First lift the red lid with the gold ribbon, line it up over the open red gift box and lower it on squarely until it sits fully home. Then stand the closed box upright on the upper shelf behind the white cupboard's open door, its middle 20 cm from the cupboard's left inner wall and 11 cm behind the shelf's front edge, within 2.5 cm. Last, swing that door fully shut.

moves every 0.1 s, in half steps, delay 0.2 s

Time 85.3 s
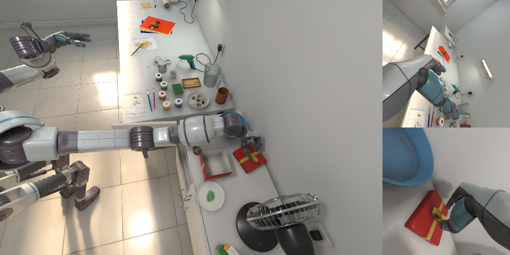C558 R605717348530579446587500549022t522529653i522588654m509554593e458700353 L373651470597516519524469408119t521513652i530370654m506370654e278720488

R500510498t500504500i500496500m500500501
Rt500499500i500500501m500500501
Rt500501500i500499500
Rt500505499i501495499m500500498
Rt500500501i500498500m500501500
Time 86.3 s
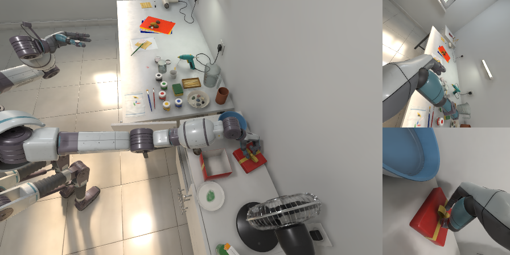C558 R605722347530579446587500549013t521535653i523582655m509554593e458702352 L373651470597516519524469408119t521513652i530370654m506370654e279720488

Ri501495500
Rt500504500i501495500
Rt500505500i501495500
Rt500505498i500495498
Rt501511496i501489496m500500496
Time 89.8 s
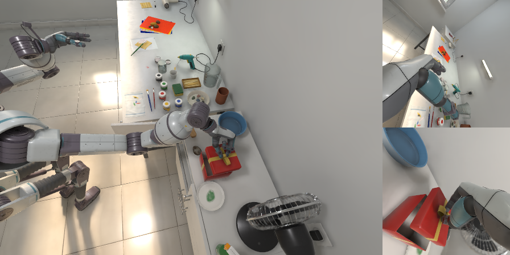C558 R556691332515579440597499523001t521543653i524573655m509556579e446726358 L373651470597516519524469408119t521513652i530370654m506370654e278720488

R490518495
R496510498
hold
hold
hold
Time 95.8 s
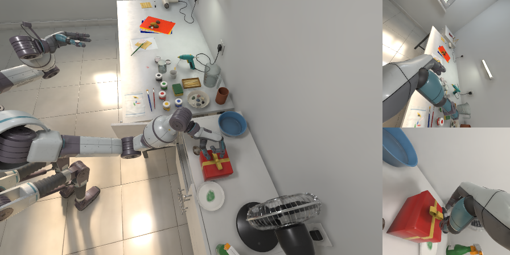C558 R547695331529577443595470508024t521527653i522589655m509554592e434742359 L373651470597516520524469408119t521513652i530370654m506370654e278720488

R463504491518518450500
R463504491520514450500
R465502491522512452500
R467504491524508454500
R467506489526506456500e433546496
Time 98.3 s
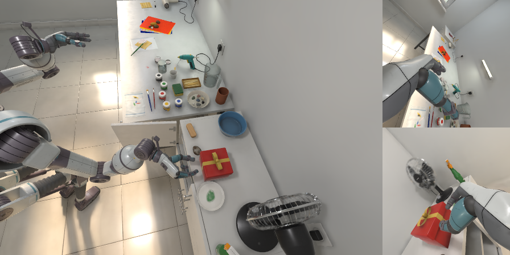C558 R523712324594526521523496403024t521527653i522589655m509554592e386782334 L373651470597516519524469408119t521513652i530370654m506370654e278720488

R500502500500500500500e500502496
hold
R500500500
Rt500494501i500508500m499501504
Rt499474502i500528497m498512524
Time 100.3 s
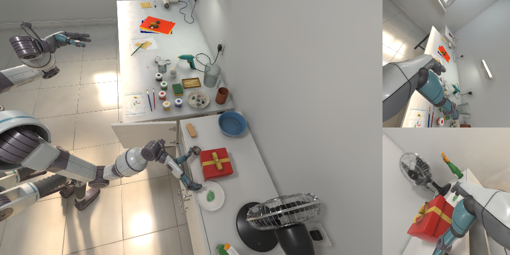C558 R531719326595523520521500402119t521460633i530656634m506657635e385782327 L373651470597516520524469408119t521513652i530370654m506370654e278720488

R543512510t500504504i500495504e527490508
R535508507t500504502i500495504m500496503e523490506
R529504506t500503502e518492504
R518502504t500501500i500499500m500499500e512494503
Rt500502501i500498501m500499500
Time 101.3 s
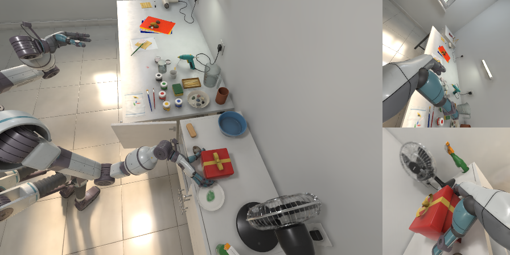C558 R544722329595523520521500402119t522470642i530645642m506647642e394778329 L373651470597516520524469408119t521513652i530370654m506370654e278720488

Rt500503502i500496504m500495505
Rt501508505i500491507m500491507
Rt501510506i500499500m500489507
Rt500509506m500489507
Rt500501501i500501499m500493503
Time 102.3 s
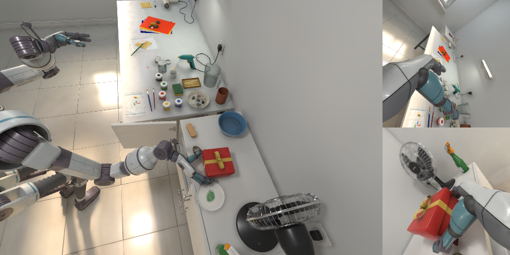C558 R544722329595523520521500402119t521477646i530636649m506636650e394778329 L373651470597516520524469408119t521513652i530370654m506370654e278720488

Rt500507502i500493502m500497501
Rt500508503i500491503m500497501
hold
Rt500508502i499490503
hold
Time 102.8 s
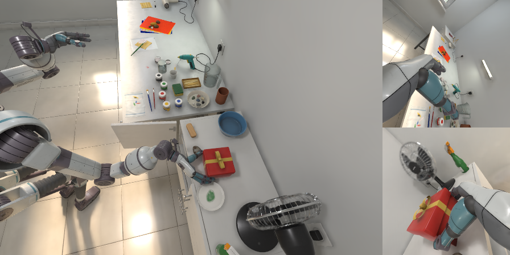C558 R544722329595523520521500402119t521482648i530633651m506630654e394778329 L373651470597516519524469408119t521513652i530370654m506370654e278720488

Rt500509502i499488504m500496501
hold
Rt499509502i500486504m500495500
Rt499511502i500485504m500495500
hold
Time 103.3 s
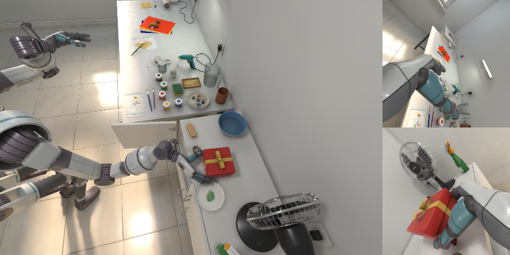C558 R544722329595523520521500402119t522483649i530634651m506630654e394778329 L373651470597516519524469408119t521513652i530370654m506370654e278720488

hold
hold
R500500498
hold
hold
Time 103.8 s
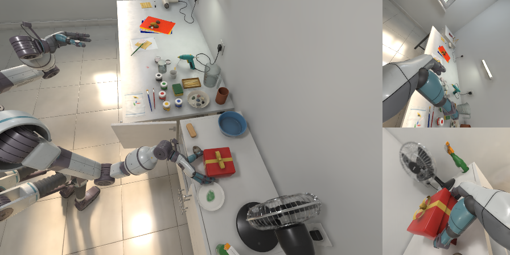C558 R544722329595523520521500402119t522484649i530633651m506630654e394778329 L373651470597516519524469408119t521513652i530370654m506370654e278720488

R498482500
R496462500
R484450499t499508501i499487504m500494501
R468448499e506498495
R444458499500498500500e485508489
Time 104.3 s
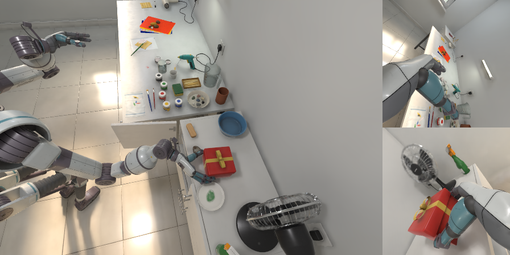C558 R543717329595523520521500402119t521485649i530633651m506630653e396778330 L373651470597516520524469408119t521513652i530370654m506370654e278720488

R424472503e463516491
R406488508500496500500e439526493
R395498513i499485504e426528484
R391504514500496500500e425526446
R389506516500494500500e430520412
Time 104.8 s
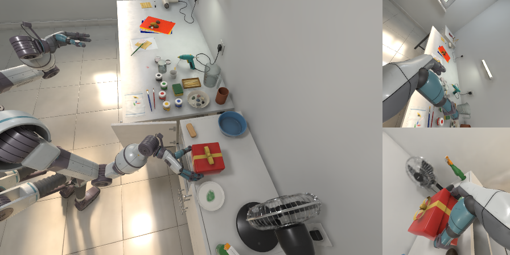C558 R524710330595523522523500403119t521485649i530633651m506630654e389780329 L373651470597516520524469408119t521513652i530370654m506370654e278720488

R391508514500494500500i499487504e431514404
R393510515500494500500e435504399
R399520521e437496397
R410536522500496500500e435492401
R430556524e439488405
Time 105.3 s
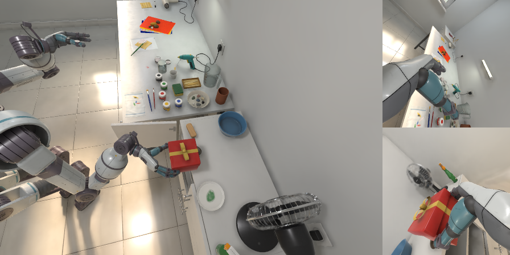C558 R495712334594523526527500404119t521484649i530633651m506630654e371785309 L373651470597516519524469408119t521513652i530370654m506370654e278720488

R450576524e448480406
R470592525e453478420
R482604524e451486446
R492608521t500507501i499485504m501494501e469482447
R498606518e478484458
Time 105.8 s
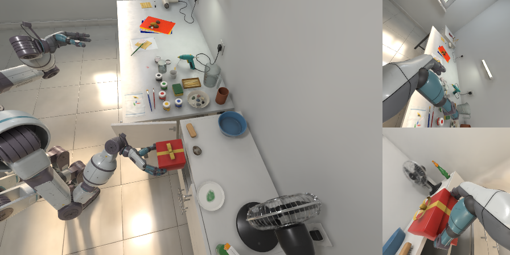C558 R481730340594523527528500404119t521484649i530633651m506630654e356781285 L373651470597516519524469408119t521513652i530370654m506370654e278720488

R501596514e476492478
R501586512e472500496
R501568508e478500500
R502548504e486500501
R502524502
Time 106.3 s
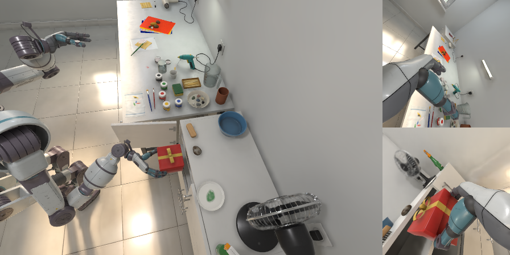C558 R480755345593523527528500404119t521484649i530632651m506629654e348779278 L373651470597516520524469408119t521513652i530370654m506370654e278720488

R502508502
R500500500
hold
R500500500
R508500501
R518500504502500498500
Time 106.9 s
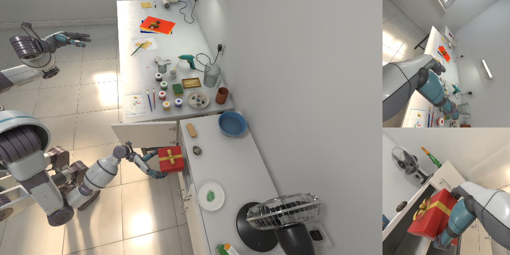C558 R481760345593523528528500404119t521484649i530632651m506629654e346779278 L373651470597516519524469408119t521513652i530370654m506370654e278720488

R535498509504498498500
R551500512e545504514
R570500516502500498500e562504521
R580500519e571504530
R584498521500500500500e573502534
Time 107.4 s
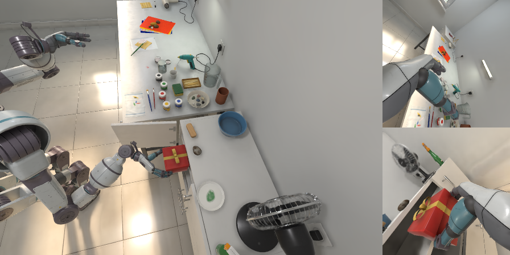C558 R490760347593521529529501404119t521484649i530632651m506629654e352780281 L373651470597516520524469408119t521513652i530370654m506370654e278720488

R584500519e571500534
R586500520e571498534
R586500520e571496534
R584500521e569492534
R582500519e565490534
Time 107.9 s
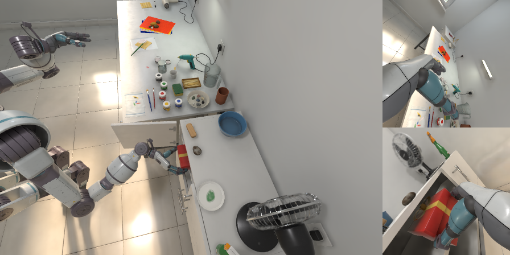C558 R513760352594521529529501404119t521484649i530632651m506629654e371780289 L373651470597516520524469408119t521513652i530370654m506370654e278720488

R574502518e559490531
R564504516e549490528
R547504514e536492521
R531502509
R514502503
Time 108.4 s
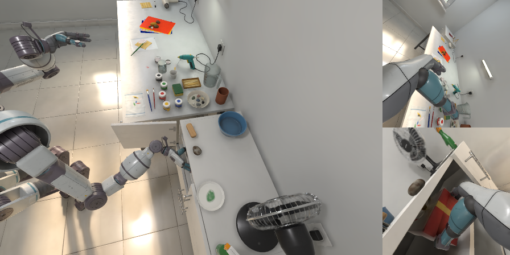C558 R533761357594521528529501404119t521484649i530632651m506629654e387778298 L373651470597516520524469408119t521513652i530370654m506370654e278720488

hold
hold
hold
R500502500
R500506502
R500508502
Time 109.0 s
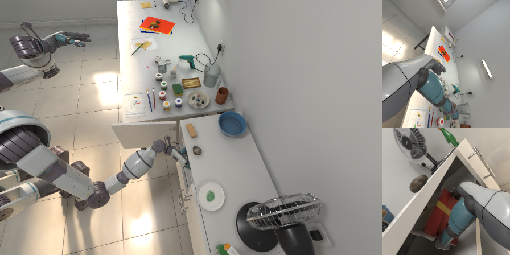C558 R535761358593521528529501404119t521484649i530632651m506629654e391777300 L373651470597516520524469408119t521513652i530370654m506370654e278720488

R500508500
R500510498
R498510500
R500500500
hold
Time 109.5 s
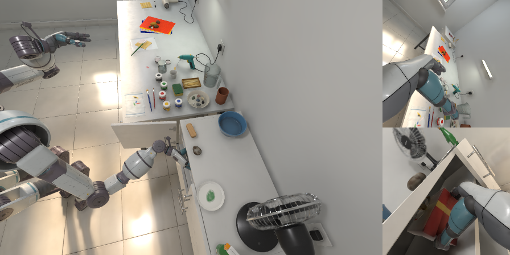C558 R535763358594521528529501404119t522484649i530632652m507629654e390777300 L373651470597516519524469408119t521513652i530370654m506370654e278720488

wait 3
R500500500
Rt499506501i499489503m500495501
Rt500502501i500496502m500498501
Rt500499500i500501500m500501500
hold
Rt500500499i500499500m500501500
Ri500499499m500501500
Rt500499498i500501498m500503499
Rt501494496i500506495m500507496
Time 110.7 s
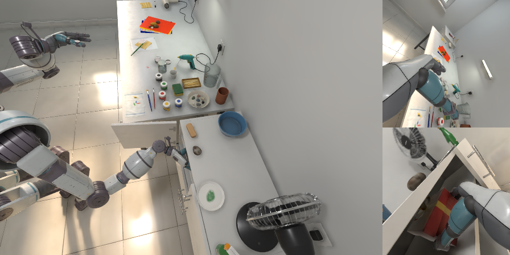C558 R535762358594521528529501404119t521481648i530635651m506631654e390777301 L373651470597516519524469408119t521513652i530370654m506370654e278720488

Rt501491495i500510494m500510494
Rt502493497i500507497m500510494
Rt500497499i500502500
Rt499500501m499502498
Rt499501501i500499500
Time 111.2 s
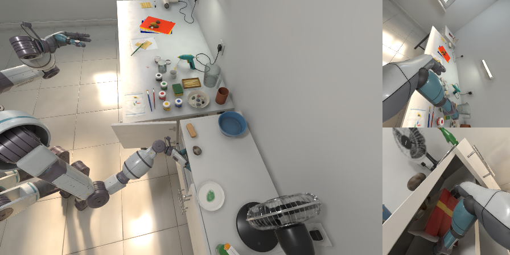C558 R535762358594521528529501404119t522473643i530643645m506641648e390777301 L373651470597516519524469408119t521513652i530370654m506370654e278720488

hold
hold
R480498496t497497498i500504497m500504497 L515518489502502504500t500499500
R457496490t496496497i500506496m500505496 L534536475505506508500t500495501i500503501m500502500
R436496486t498495497 L549552462507510509500t500499500i500501500m500501500e513516487
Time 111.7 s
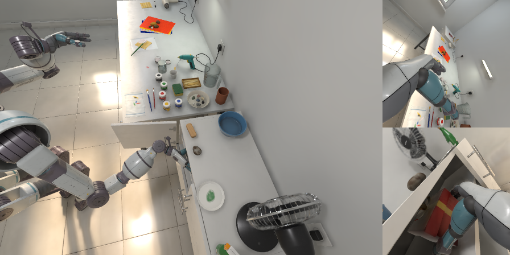C558 R535762358594521528529501404119t522473644i530642645m505643646e390777301 L373651470597516519524469408119t521513652i530370654m506370654e278720488

R426494482t502497499 L556560455507512511500t500498501i500504501m500505500e515516489
R416492479t503499499e438508461 L560568453507512513500t500496500i500505500m500505500e521518486
R412490476e432506458 L564570450507512515500t500492501i500506500m500506500e525518484
R411488466500500500500t501499499e428502454 L566570448507512515500i500505500m500505500e526516482
R416486453498500502500e427498448 L564570450507512513500t500494500i500505500m500506500e526516482
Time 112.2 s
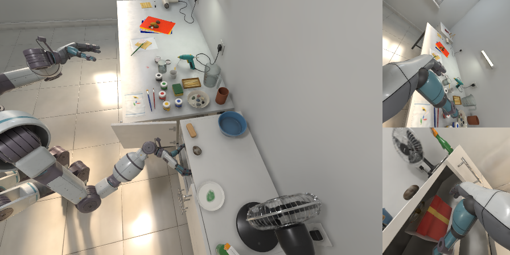C558 R519761354593522529529501404119t521469642i530648641m505648642e377780293 L385665461596524513519476405114t522509653i530375655m506374654e282724485

R424484438498502504500e433490442 L564570450509512513500i500506500m500508500e528516481
R435484427499502506500e438484435 L564570450509514515500t500495500i500506500m500506500e530514481
R450484416499502506500e444476431 L566570448507514515500t500495500i500505500m500507500e532512481
R464484407497502508500e452470430 L566570448507512515500t500494500i500506500m500506500e534510479
R479484401497502508500e464466429 L566570450507512513500t500492500i500505500m500508500e536508479
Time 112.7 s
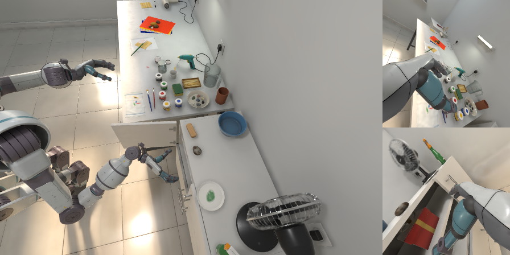C558 R497758341593525528528502404119t522469641i530648641m505648642e359778279 L403685447593536505511486402095t522500653i530385654m506384654e290728480

R493486396497504510500e474462430 L564570450507512513500t500490500i500506500e536510479
R503486393497504510500e482460431 L564570450507514515500t500490500i500505500m500505500e538508477
R507484393495504510500e484456433 L566570450509514515500t500496500i500506500m500506500e540506476
R509486393495504510500e484454435 L564570450507512513500t500497500i500508500m500508500e540506474
R509486393495502512500e485452439 L560570453507510511500t500496500m500506500e538506475
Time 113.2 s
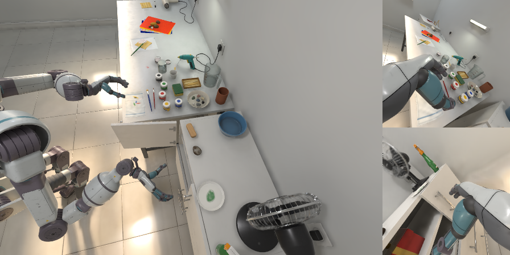C558 R492754315591533526527502404119t522469641i530648641m505648642e350769260 L420704433587548498501494400074t522488653i530393654m506394654e301731474

R509486393497502512500e483450441 L551574459505510512500t499492500i500505500m500505500e528510475
R507484393497504510500e485448443 L539576466505508510500t499497500i500505500m500505500e514518479
R507484395495504510500e485448445 L522578480t500497500i500505500m500505500e498524482
R507486401495504510500e486450451 L511576487500502502500t500501500i500501500m499500500e487530485
R507488415497504508500e489456461 L503568494t501493499i500504499m500502499e481528490
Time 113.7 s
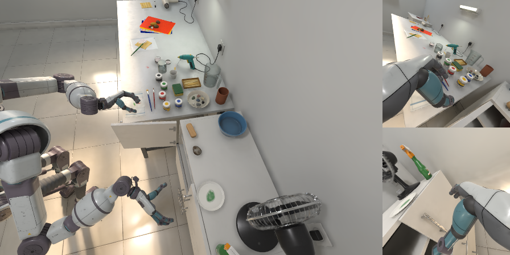C558 R495751286587543523525501403119t522469641i530648641m505648642e345755243 L435724422581558494492500400057t521480653i530403655m506403654e309733467

R504492433497502506500e491466471 L502554496t500499500i500501500m500501500e483522491
R503494462498502504500e495482484 L500530498m500501500
Re499494494 L498512498t500495499i500504500m500502500
Lt500499500i500501500m500501500
Lt500496500i500502500m500501500
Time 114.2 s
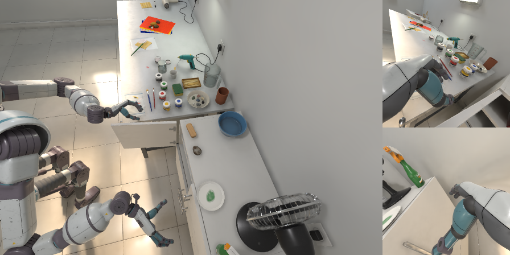C558 R496748267584550520523500403119t522469641i530648641m505648642e342745233 L436740420581559493492500400052t522478653i530406654m506406654e306739464

L500498498t500502500i500498500
R500500500 L501498488t500502500
L504500474500502500500
L504500457500504500500
L505500445500508500500e523502484
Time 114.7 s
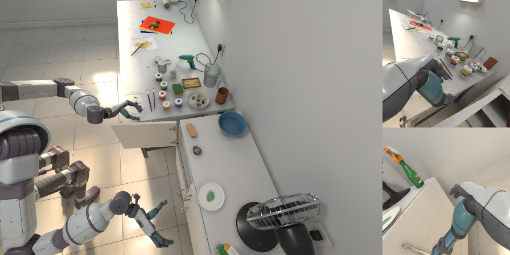C558 R496748266584550520523500403119t522469641i530648641m505648642e343745233 L436740419581559493492500400049t521476653i529407654m506407654e306740464

L506500437500512500500e523498486
L508500433500516500500e523498486
L512500429500518500500e523500484
L516500428500520500500e523498484
L522498428500522500500e525496484
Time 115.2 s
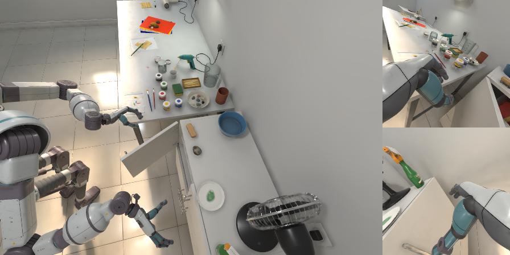C558 R496748266584550520523500403119t522469641i530648641m505648642e343745233 L438740404580559486483500401050t521477653i530407654m506407654e312740459

L524500432500522500500e527494484
L530500433500522500500e529492483
L536500435500522500500e531490483
L541498436500522500500e533488483
L543500442500522500500e533486483
